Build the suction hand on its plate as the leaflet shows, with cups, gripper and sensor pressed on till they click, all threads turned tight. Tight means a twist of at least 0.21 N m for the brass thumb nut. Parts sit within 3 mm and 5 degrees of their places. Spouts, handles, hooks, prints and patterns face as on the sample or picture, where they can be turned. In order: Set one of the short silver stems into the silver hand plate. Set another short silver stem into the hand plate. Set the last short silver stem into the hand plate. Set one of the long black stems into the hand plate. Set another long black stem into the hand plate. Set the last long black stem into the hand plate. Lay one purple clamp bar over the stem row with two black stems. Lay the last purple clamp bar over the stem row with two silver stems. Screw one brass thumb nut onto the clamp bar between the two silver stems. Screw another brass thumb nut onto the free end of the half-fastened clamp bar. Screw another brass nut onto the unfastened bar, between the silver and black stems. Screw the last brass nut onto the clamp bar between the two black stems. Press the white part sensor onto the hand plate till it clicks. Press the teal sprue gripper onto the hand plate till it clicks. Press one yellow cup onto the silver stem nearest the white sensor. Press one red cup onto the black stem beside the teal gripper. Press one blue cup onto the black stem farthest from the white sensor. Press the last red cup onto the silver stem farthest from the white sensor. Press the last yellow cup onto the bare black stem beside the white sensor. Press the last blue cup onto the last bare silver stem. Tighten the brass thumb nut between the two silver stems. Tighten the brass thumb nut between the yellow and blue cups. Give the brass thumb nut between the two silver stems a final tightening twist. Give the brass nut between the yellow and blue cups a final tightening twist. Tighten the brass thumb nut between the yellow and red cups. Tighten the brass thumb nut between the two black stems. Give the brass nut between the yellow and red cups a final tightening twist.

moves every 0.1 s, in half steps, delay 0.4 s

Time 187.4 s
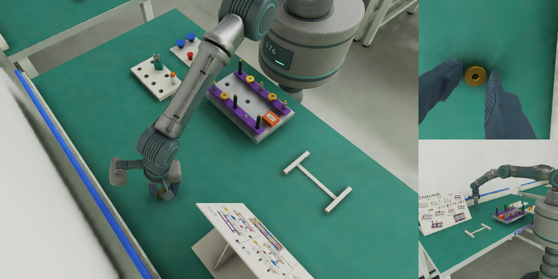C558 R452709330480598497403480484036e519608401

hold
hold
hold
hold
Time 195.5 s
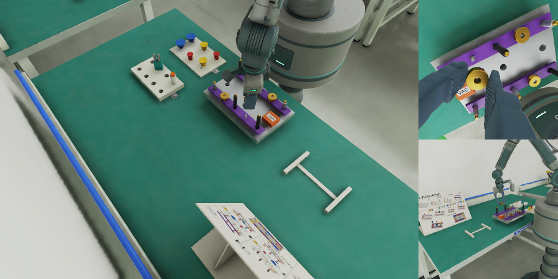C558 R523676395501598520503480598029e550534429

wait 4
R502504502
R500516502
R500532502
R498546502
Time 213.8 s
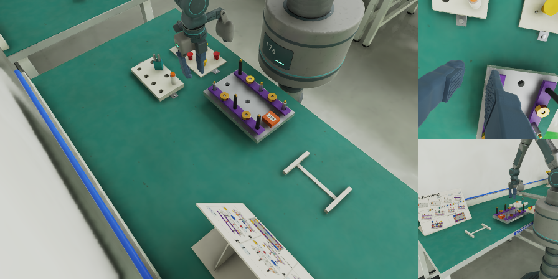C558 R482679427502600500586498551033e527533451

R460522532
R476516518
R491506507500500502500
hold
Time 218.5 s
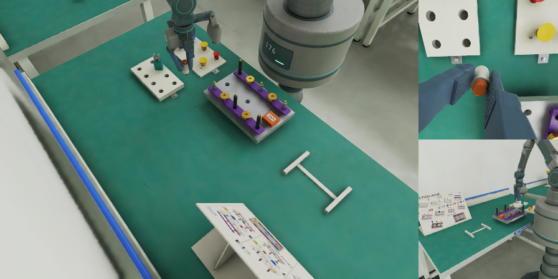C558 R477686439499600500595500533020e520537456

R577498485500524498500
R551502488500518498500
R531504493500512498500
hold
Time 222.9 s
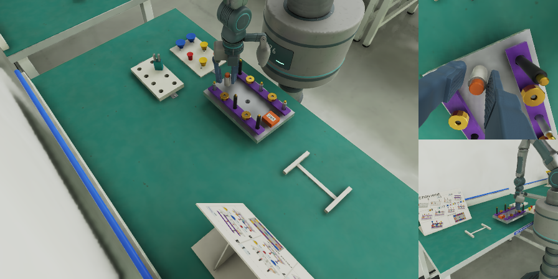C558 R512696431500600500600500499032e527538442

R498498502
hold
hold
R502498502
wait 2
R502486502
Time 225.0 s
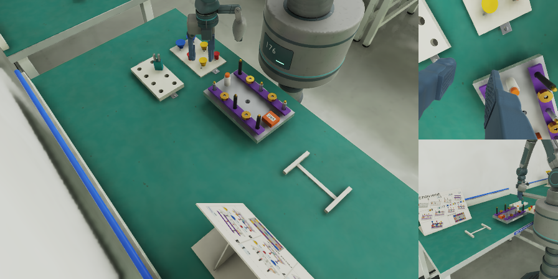C558 R490677441501600500600499496045e532528459

R398514545
R409516542
R424514535500502502500
R449514524
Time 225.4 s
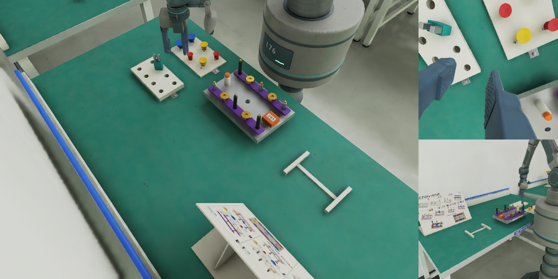C558 R468679451501600499600499495045e521534465

R470510513500502502500
R489506506
hold
hold
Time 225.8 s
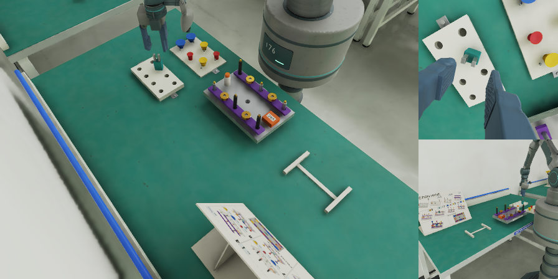C558 R450682460501600499600499493045e510542469

hold
hold
hold
hold
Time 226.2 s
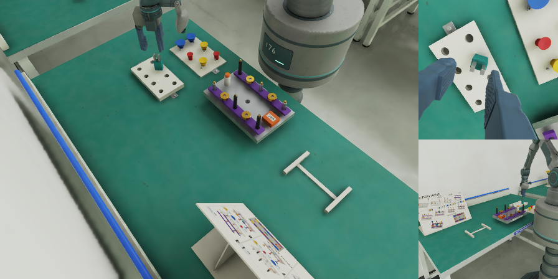C558 R447684461501600500600499492045e507545470

R504496497
hold
R504496497
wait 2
R504504499500504502500
R504514499500506502500
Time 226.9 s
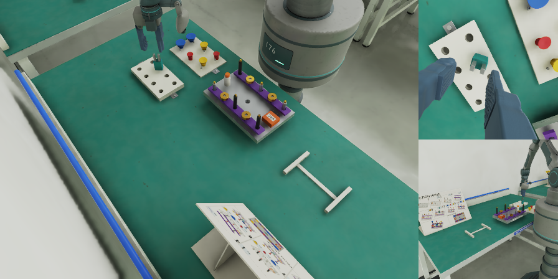C558 R447683461500600500600500492045e507545470

R504528499500506500500
R502538500500504500500
R502552500500504500500
R502558500
R502556500
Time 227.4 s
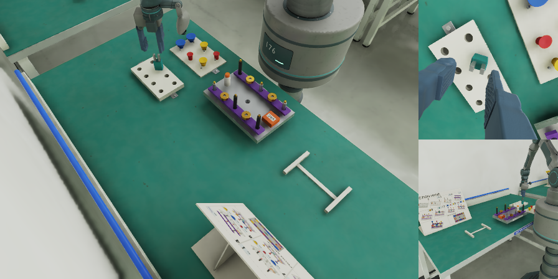C558 R447685460499600500600500490045e507545470

R500546500
R498530500
R498518500
hold
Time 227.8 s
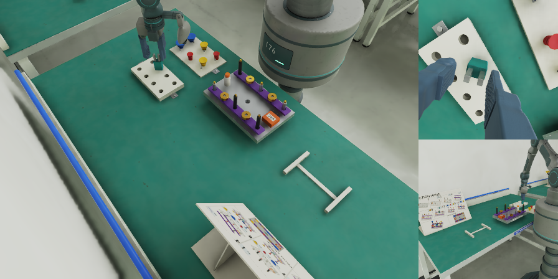C558 R447695460500600500599500488045e501552469

R502500500
hold
R502498500500500500460
R502498500500500500460
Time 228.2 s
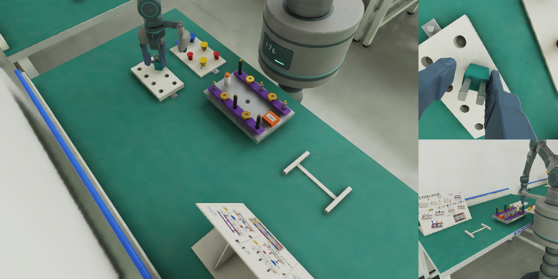C558 R447702460500600500599500488045e497557468

R502498500500500500460
hold
R504496499500500500470
hold
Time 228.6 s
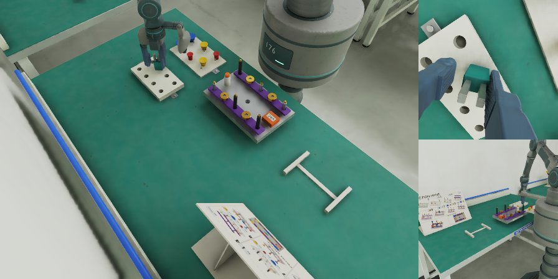C558 R446703460500600500599500488045e497558468

hold
hold
R502486500
R502474500
R506454497
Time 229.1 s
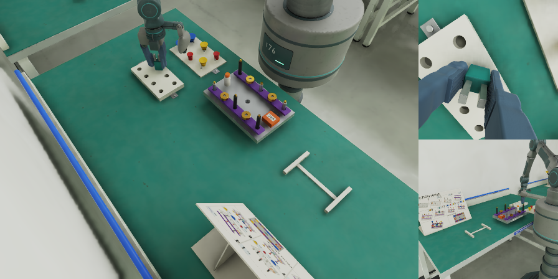C558 R447703460500600500599500488030e497558468

R513444494500504500500
R530436481500510500500
R552438470500518500500
R572442455500524500500
R587450447500526500500
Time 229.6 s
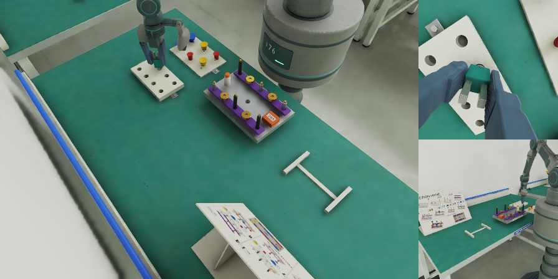C558 R447699460500600500599500488030e499555469

R595460442500524498500
R596466439500522498500
R596472439500522498500
R598474439498522500500
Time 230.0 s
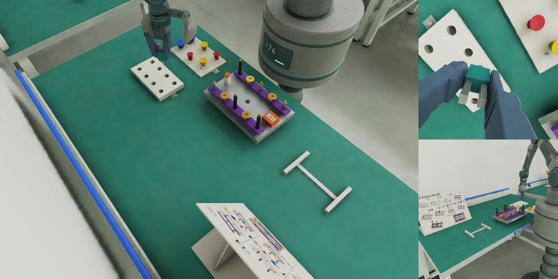C558 R455687455499600500597501477030e509544466

R600478439498520498500
R600482439498520498500
R600486437500520498500
R600488437500520498500
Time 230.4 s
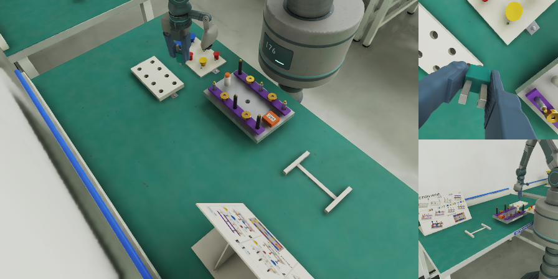C558 R474680442499600501592501461030e522534460

R600490437498520498500
R600494439498522498500
R598498439498524498500
R596502439498526498500
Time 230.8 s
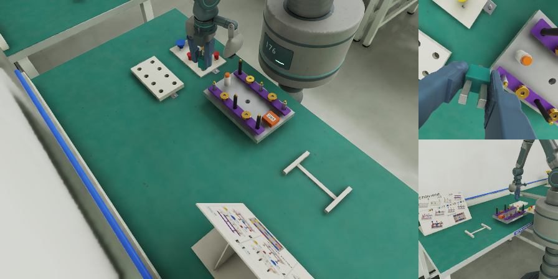C558 R493677430499600500585501448030e534529454

R585508447498526498500
R571514457498524498500
R546518471498518498500
R524518484500510498500
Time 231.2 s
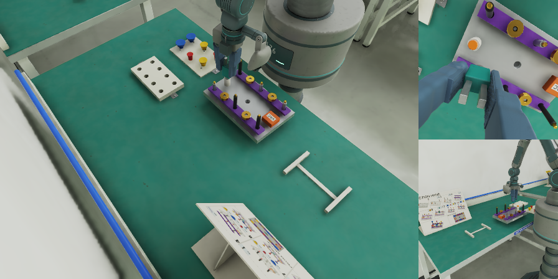C558 R513675417499600501576501435030e545526447

R509510495500504498500
R502502500
hold
hold
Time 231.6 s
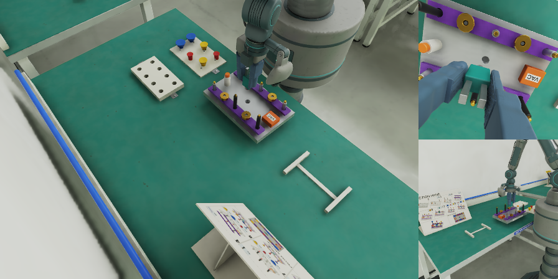C558 R527678408499600500565501424030e551527440

R500498502
hold
hold
R499498504
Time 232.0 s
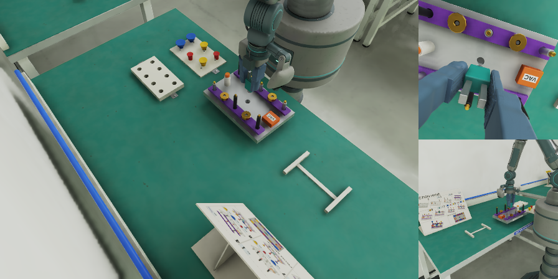C558 R528680407500600500563500423030e550528438

hold
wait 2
R500510502
R500524502
R498542502
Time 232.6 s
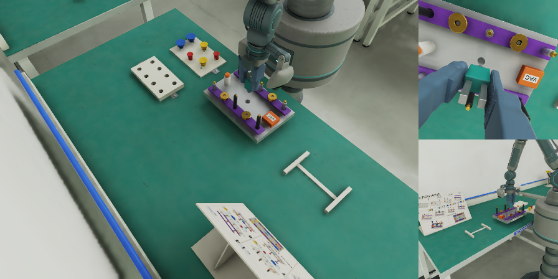C558 R528680408500600500563500423030e550528438

R498552502
R500550502
R500536502
R500522502
R501514504
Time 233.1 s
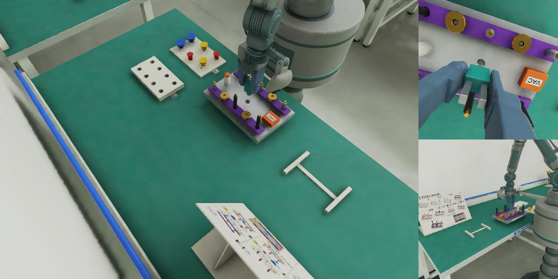C558 R528685408500600500563500423030e547531435

R500508502
hold
hold
hold
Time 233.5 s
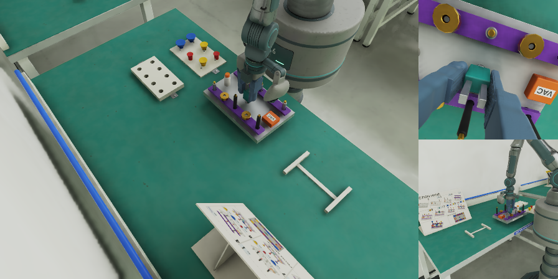C558 R527693408500600500563500423030e542537428

hold
hold
R500504502
R501512504
R500516502
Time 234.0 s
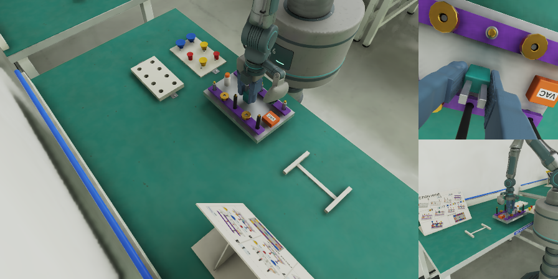C558 R527695408500600500563500423030e542538427

R500520502
hold
hold
R500524502
R502526502
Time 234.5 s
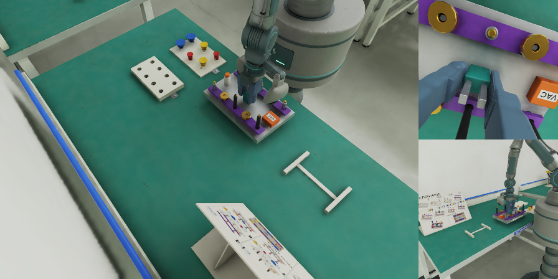C558 R527696408500600500563500422030e541539426

R502528502
R501530504
hold
hold
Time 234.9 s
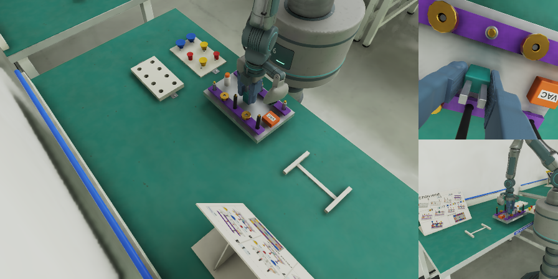C558 R527696408500600501563501422029e541539426

hold
R500522502
R501512504
R501504504
R501496504
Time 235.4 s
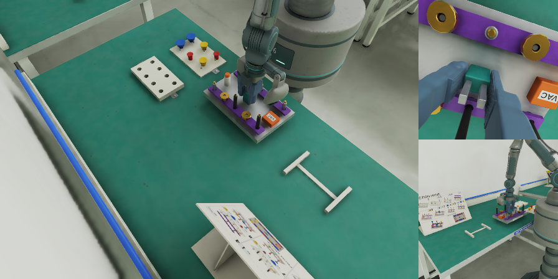C558 R527696408499600501563501423029e541539426

R501494504
hold
hold
R502496502498500500511
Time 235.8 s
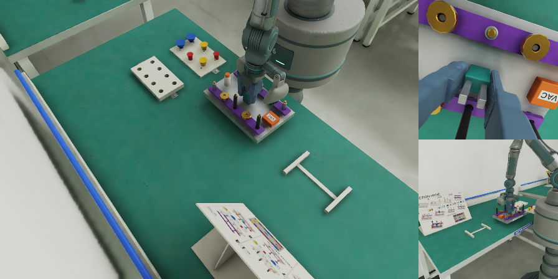C558 R527696408499600501563501423029e541539426

R502498502
R502498500
R504498499
hold
hold
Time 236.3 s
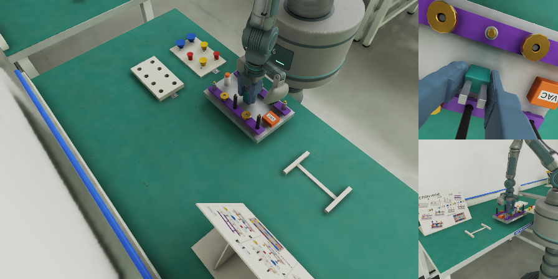C558 R527696408499600500563501423029e542539426

hold
R500488502
R500472502
R500448502
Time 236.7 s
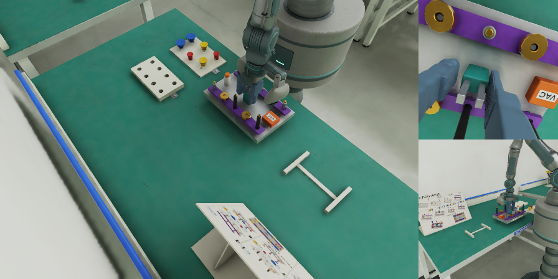C558 R528696407499600500563500423041e542539426

R501430504
R499422504500498500500
R497426508500496500500
R490442518502488498500
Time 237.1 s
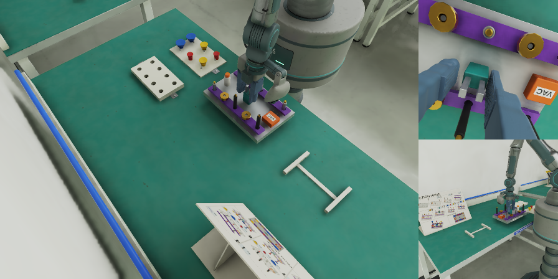C558 R528692407499600500563500423041e543537428

R482460531502480498503
R472478547500472500500
R465490562500466502500
R455500577500462502500
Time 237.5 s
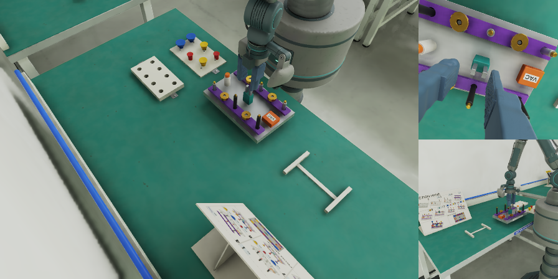C558 R527678408499600499565500424041e550527439

R444510589502460500500
R439520596502460500500
R440528600502462502500
R440532600500462502500
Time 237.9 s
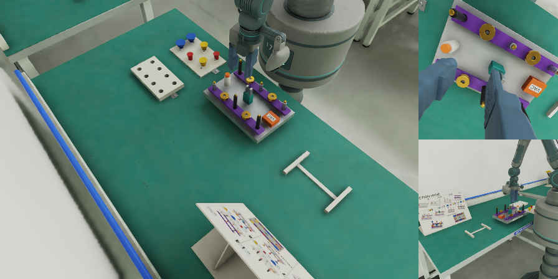C558 R521674418500600499579500439044e550524447

R442536600502462502500
R440540598502462502500
R441542594502462502500
R446542589502460502500
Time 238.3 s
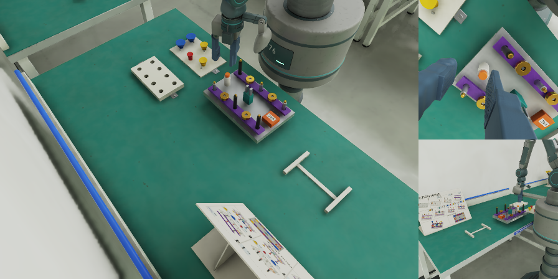C558 R510678437500600499593499462044e541525455

R451540580503460504500
R463534564502464502500
R472528547502472502500
R482520529502480502500
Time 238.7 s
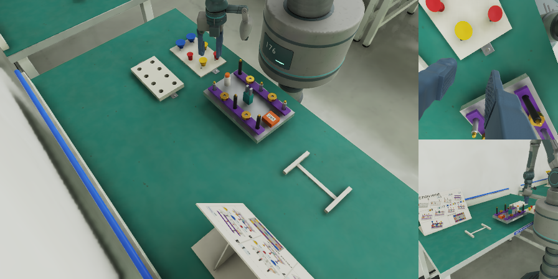C558 R498687456501600499599499488044e526530463

R490514518502486502500
R497506508
hold
R502498500
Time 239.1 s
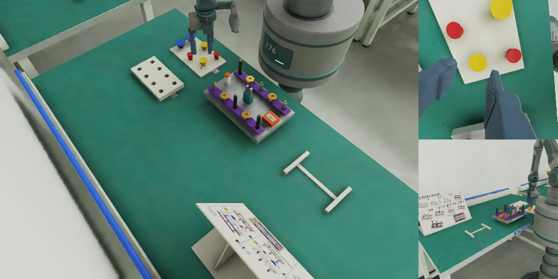C558 R491694468501600499599500512044e516537471

hold
hold
hold
hold
